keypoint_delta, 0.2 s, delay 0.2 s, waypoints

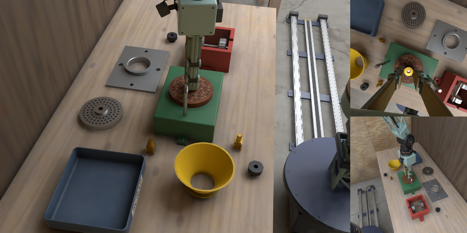R 47 609 738, 0 100 0, -3 0 100, 31. Camera 1555, 1 72 70, 100 -1 0

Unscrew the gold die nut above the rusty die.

R500497500501500491502499512
